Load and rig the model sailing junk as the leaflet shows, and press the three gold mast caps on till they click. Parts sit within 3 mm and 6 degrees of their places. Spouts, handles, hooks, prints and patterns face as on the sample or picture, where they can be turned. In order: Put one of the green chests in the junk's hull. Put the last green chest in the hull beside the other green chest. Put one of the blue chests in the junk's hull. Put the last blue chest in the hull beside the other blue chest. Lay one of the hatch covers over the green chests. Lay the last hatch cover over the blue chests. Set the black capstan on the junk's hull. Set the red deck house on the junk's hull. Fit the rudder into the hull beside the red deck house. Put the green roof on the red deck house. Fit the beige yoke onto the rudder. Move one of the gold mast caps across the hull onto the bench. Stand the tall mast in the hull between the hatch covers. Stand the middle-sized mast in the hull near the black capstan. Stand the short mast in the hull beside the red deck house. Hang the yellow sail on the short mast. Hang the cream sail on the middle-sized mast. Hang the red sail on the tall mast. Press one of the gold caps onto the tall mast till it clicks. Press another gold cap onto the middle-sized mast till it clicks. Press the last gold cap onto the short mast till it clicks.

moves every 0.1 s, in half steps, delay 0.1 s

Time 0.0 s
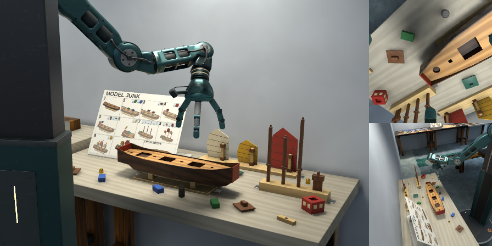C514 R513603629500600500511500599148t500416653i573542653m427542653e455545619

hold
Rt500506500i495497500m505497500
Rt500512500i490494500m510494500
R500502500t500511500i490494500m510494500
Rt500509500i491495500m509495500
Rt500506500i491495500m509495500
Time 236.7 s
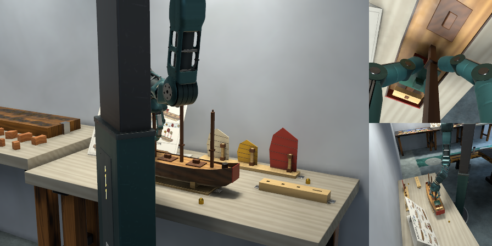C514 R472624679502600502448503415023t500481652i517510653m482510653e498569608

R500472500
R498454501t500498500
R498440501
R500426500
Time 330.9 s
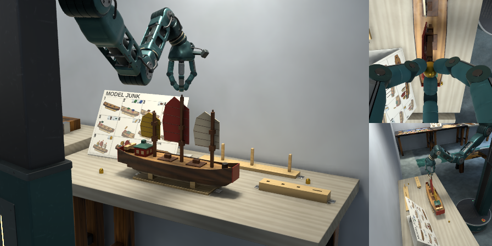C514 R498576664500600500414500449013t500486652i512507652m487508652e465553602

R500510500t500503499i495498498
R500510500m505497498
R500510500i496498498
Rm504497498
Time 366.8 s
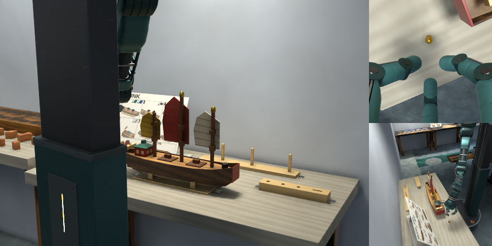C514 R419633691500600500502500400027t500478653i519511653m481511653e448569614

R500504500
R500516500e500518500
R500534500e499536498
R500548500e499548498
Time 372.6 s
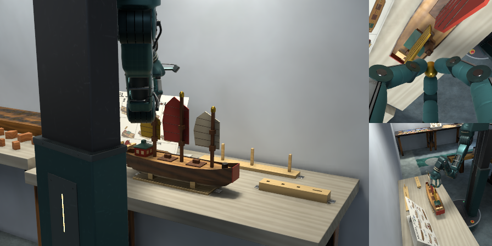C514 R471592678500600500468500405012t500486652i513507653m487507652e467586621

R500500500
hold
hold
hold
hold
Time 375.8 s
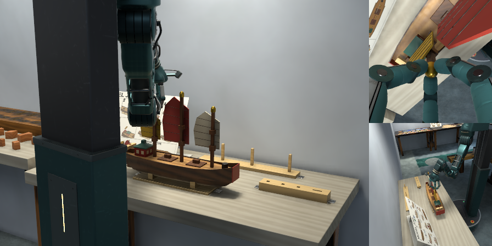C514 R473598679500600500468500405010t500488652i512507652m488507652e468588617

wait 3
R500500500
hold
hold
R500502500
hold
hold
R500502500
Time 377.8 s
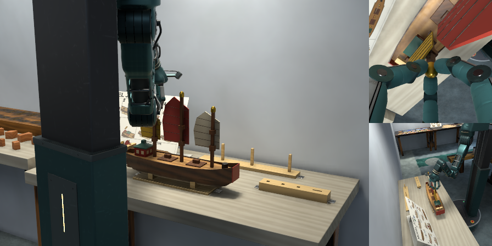C514 R473598679500600500468500405010t500488652i512507652m488507652e468588617

hold
R500510500
hold
hold
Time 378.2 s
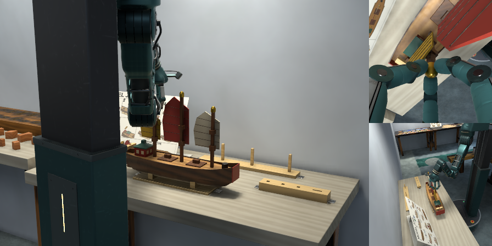C514 R473598679500600500468500405010t500488652i512507652m488507651e468588617

hold
R500504500
R500500500
R500500500
hold
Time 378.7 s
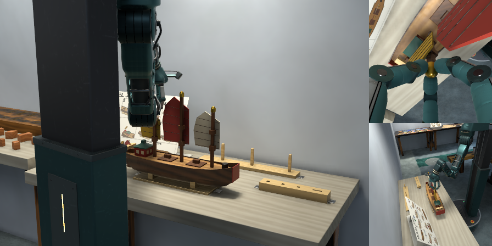C514 R473598679500600500468500405010t500488652i512507652m488507652e468588617

hold
Rt500517490i477486484m522488485
Rt500506497i492495496m508496496
Rt500499500i501500500m499500500
Rt500499500
Rt500499500i501501500m499501500
Rt500498500i501501500m499501500
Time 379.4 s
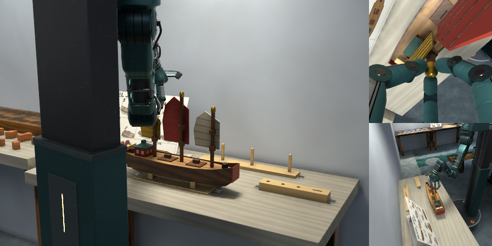C514 R473598679500600500468500405015t500485652i514508653m486508652e468588617

Rt500494500i505503500m495503500
Rt500492500i506503500m494503500
Rt500495500i504502500m496502500
hold
hold
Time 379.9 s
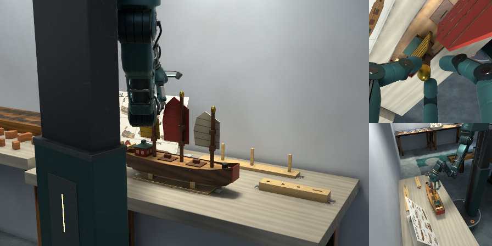C514 R473598679500600500468500405027t500478652i519511653m481511652e468588617

hold
R500488500t500498500i502501500m498501500
R500476500
R500464500t500498500
R495460498503500501500t500497500i502501500m497501500
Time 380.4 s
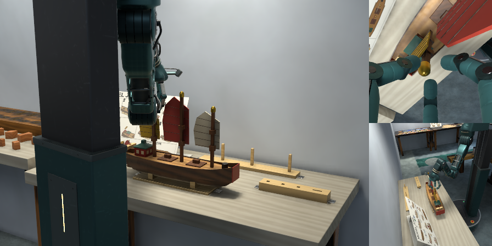C514 R473595679500600500468500405031t500476652i521512653m480512652e468587618

R465468490506500499500t500492500i507504500m493504500
R435480477513500499500t500487500i511506500m489507500
R424492453516500497500t500484500i514508500m485508500
R437498434519500498500t500488500i511506500
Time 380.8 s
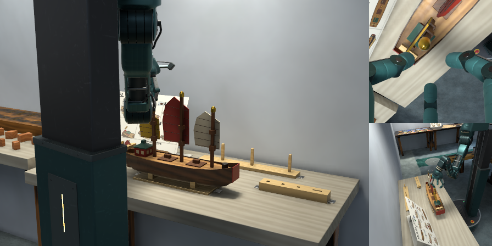C514 R464589676500600506468506406050t500466652i528516653m472516652e464587620

R472500423517500499500i507504500
R504502421514500498500
R516508438508500499500
R512512459504500500500
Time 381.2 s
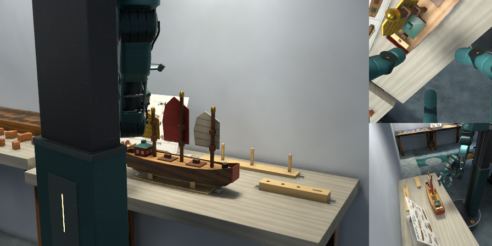C514 R459589661502598519468518407069t500457652i537521653m463521652e460594606

R507508482
hold
hold
hold
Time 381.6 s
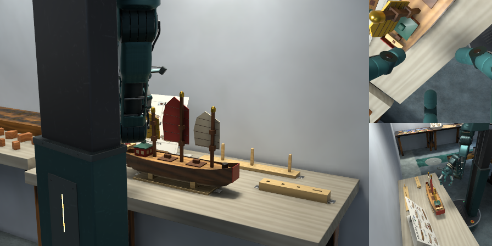C514 R461591657502598520468519407070t500457652i537521653m463521652e461597601

R500500500
R504500509498502501500t500506500i495497500m505497500
R510498528496504500500t500511500i490494500m509495500
R523496556490508502500t500512500i489494500m510494500
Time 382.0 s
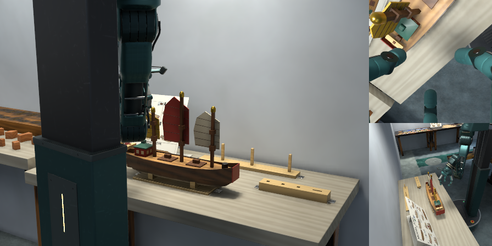C514 R461591658502598519467518407065t500460653i535520653m465520652e461596602

R532494582484514503500t500512500i489494500m510494500
R542496598482518504500t500512500i489494500m510494500
R542496599482518504500t500512500i489494500m510494500
R536500585484516503500t500512500i489494500m510494500
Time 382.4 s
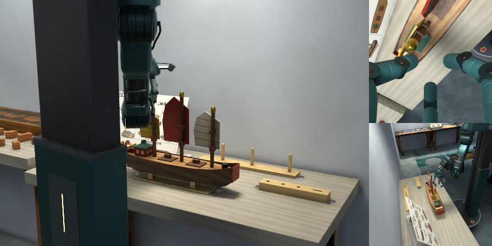C514 R468590675501600507458507410034t500476653i522513653m477513652e464589616

R526502563489510500500t500505500i495497500m509495500
R515504537496506500500t500504500i496497500m504497500
R507502515t500502499i497498498m501499499
Rt500506498i493496497m504497497
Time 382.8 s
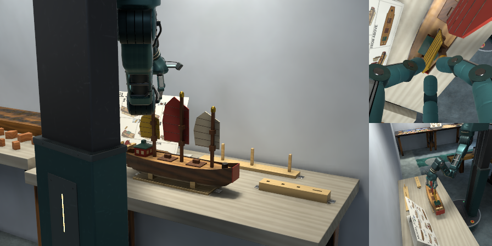C514 R473590686500600499451499413016t500484653i514508653m486508653e466581626

Rt500501500i499500500m501499500
hold
hold
hold
R500510500
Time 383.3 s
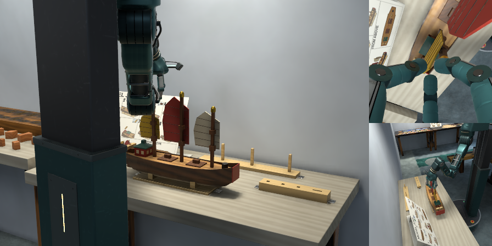C514 R473590686501600500451500413013t500486652i512507653m487508652e467581626

R500522500
R499530498
R499528498501498502500
R499524498
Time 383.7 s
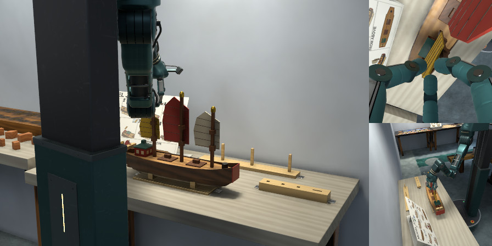C514 R473595686500600500451500413013t500486652i513507653m487508652e467583624

R501518497
R503510497
R503504492
R504500489
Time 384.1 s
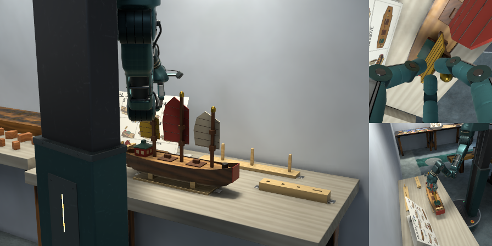C514 R473598686500600500452500412013t500486652i513507653m487508652e467585622

R505500487
R505500487
R506500489
R506498489
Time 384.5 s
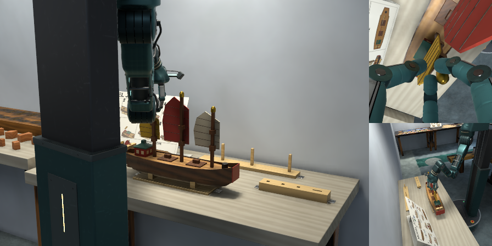C514 R474598683500600500452500412013t500486652i513507653m487508652e468586620

R506500489
R506500489
R504500489
R504500489
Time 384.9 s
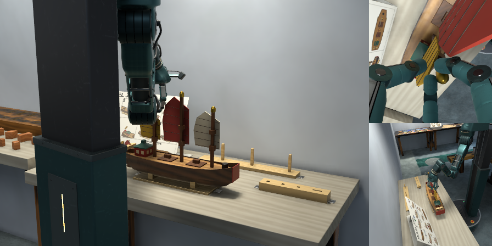C514 R475598681500600500452500412013t500486652i513507653m487508652e468587619

R503500492
hold
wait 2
R502500499
R504500498
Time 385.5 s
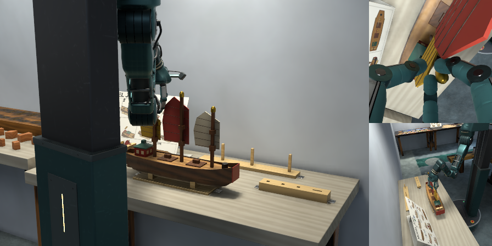C514 R476598680500600500452500412013t500486652i513507653m487508652e468588618

R504500498
hold
R501500502m501500500
R500500504
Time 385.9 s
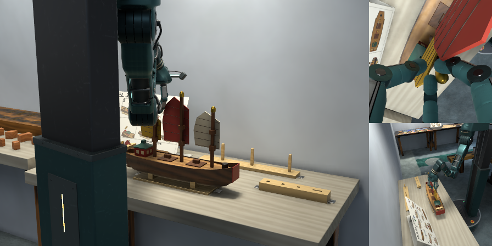C514 R476598679500600500452500412013t500486652i513507653m487508652e469588618

R498500505
R498498505
R498498505
R499500507
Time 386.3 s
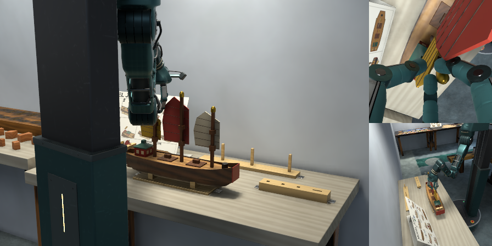C514 R476598680500600500452500412013t500486652i513507653m487507652e469587618

R498500505
R498500505
R498500505
R498500505
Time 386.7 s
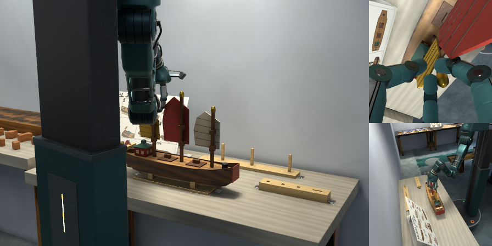C514 R475598682500600500452500412012t500486652i513507653m487507652e468587619

R498500505
R498500505
R499500507
R499500507
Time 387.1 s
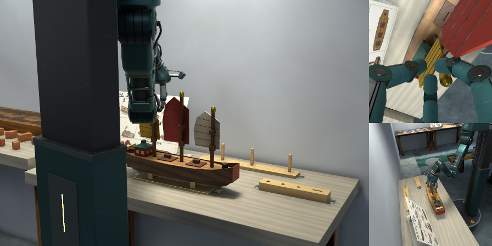C514 R475598683500600500452500412012t500486652i513507653m487507652e468586620

R498500505
R498500505
hold
hold
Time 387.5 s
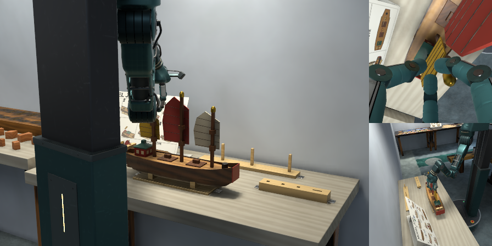C514 R475598684500600500452500412012t500486652i513507653m487507652e468586621

hold
R500486500
R500474500t500497500i502501500m497501500
R497468499t500491500i507504500m493504500
R493470494t500486500i512507500m488507500
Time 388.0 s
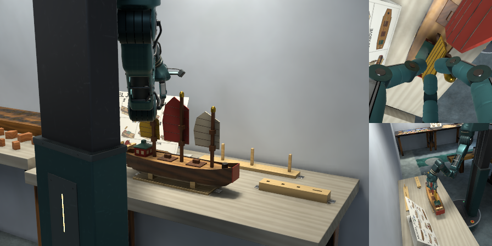C514 R475596684500600500452500412013t500485652i513507653m487507652e468585622

R483478492t500487500i512507500m488507500
R477488488
R472496486t500497500m496502500
R469500485
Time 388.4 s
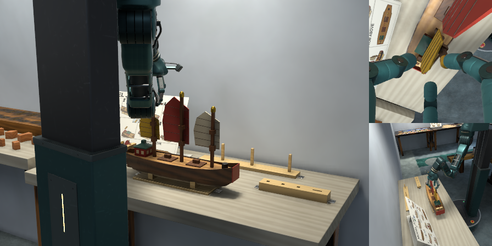C514 R472591683500600500452500412042t500470652i525514653m475514652e466583624

R469504485
R472508486
R481516491
R489526496
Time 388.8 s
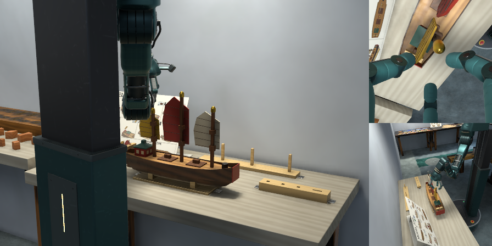C514 R465592680500600500452500412044t500470653i526515653m474515652e463584622

R497530497
R499528498
R500518500
hold
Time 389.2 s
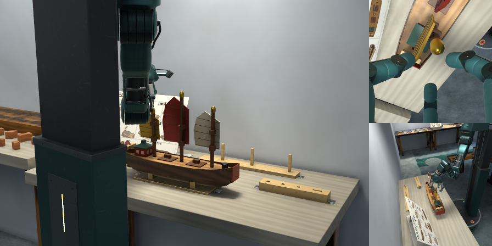C514 R464597679500600500452500412044t500470653i526515653m474515652e462587618

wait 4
R500498500
hold
R501498502
hold
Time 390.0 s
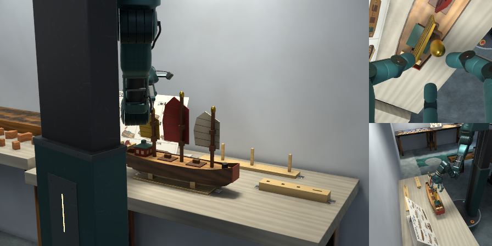C514 R464598679500600500452500412044t500470653i526515653m474515652e462587618

hold
R503500501
R503500503
R504500505
R504500505
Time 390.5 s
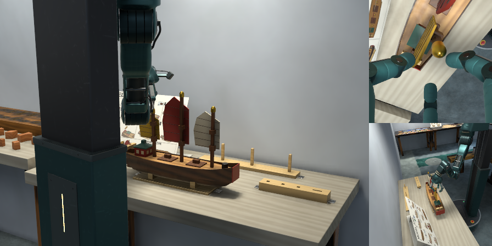C514 R464598680500600500452500412044t500470653i526515653m474515652e463587618

R504500505
R502500505
R503500507
R503500507
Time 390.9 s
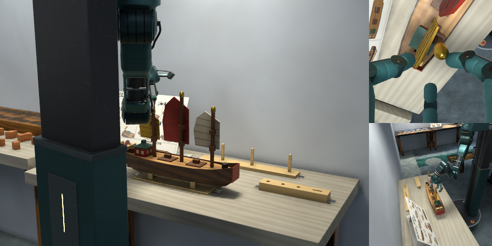C514 R465598681500600500452500412044t500470653i526515653m474515652e463587619

R504500505
hold
hold
hold
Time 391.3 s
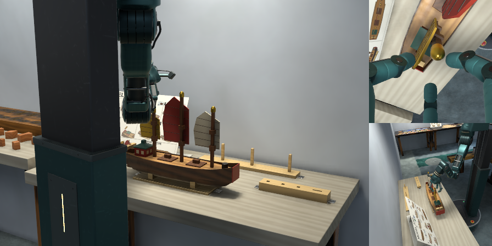C514 R466598682500600500452500412044t500470653i526515653m474515652e463586620

R497500497
R495500494
R495500494
hold
hold
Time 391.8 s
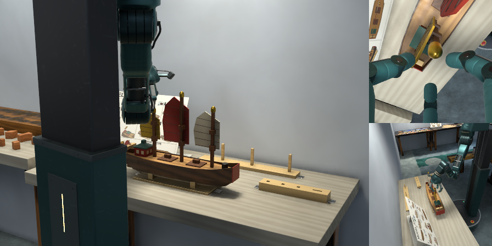C514 R465598681500600500452500412044t500470653i526515653m474515652e463587619

hold
R501502493
R500502485
R501500482
R502500484
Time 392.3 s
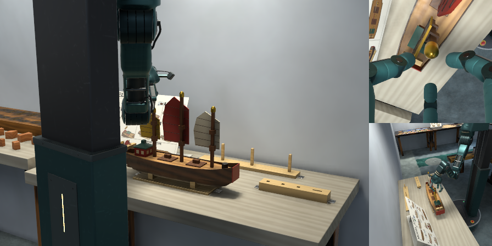C514 R465598680500600500452500412044t500470653i526515653m474515652e463588618

R503500488
R505500491
R506500493
R506500493
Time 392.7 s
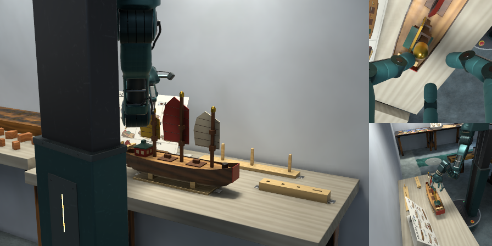C514 R466598677500600500452500412044t500470653i526515653m474515652e463589616

R506500493
R504500494
R504500494
R506500493
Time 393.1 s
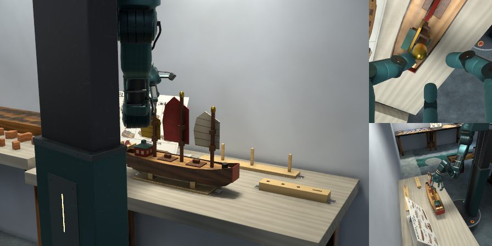C514 R467598675500600500452500412044t500470653i526515653m474515652e464589616

R506500493
R506500493
R504500494
R503500497
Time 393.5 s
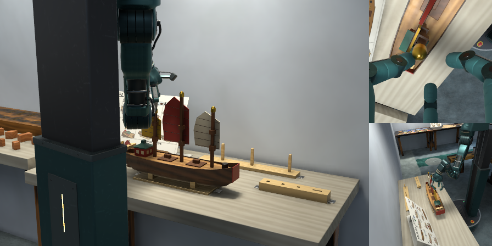C514 R468598674500600500452500412044t500470653i526515653m474515652e464590615

hold
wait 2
R499500503
R497500503
R495500504
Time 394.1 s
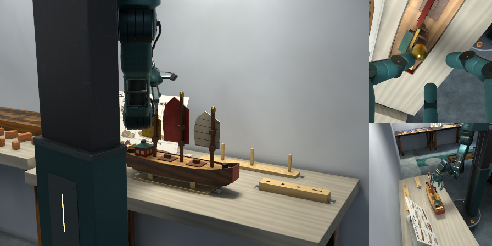C514 R468598674500600500452500412044t500470653i526515653m474515652e465590615

R495500504
R495500504
hold
R497498503
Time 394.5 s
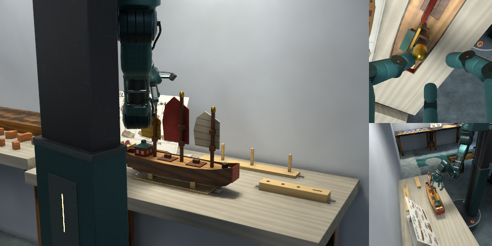C514 R467598675500600500452500412044t500470653i526515653m474515652e464590615

R497498503
R497500503
R497500503
hold
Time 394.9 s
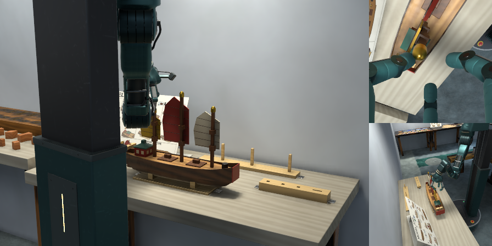C514 R467598675500600500452500412044t500470653i526515653m474515652e464589616

R499500503
R499500503
R497500503
hold
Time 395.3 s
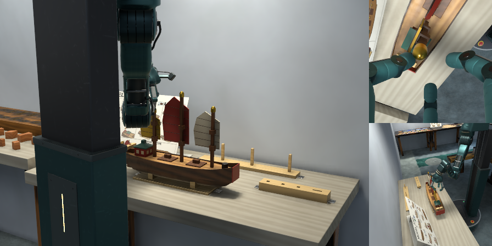C514 R466598676500600500452500412044t500470653i526515653m474515652e464589616

R499500503
R499500503
hold
hold
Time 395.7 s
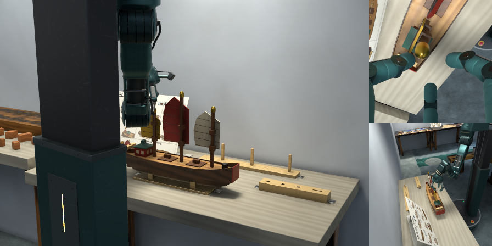C514 R466598677500600500452500412044t500470653i526515653m474515652e463589616

hold
R498482501
R495464504
R492456512
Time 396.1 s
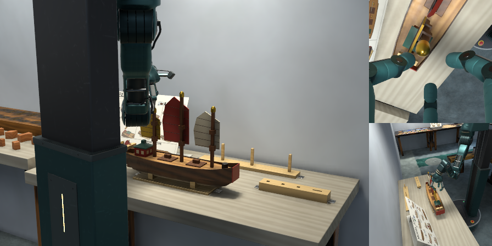C514 R465596677500600500452500412044t500470653i526515653m474515652e463588617

R491456519t500497500i502501500m497502500
R491460528t500492500i507504500m492504500
R492466536t500488500i511506500m489506500
R492472536t500490500
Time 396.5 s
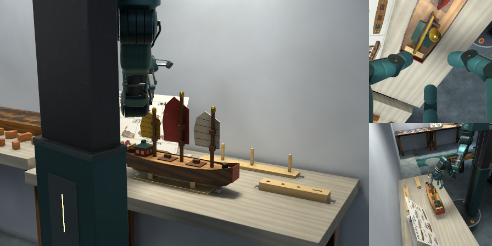C514 R464587681500600500452500412054t500464653i530517653m470518652e462582624

R494476531
R497484519
hold
hold
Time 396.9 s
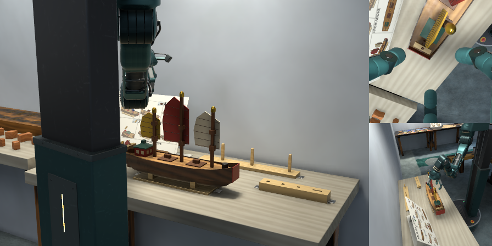C514 R463583687500600500452500412070t500457653i537522653m463521652e461577630

hold
hold
hold
hold
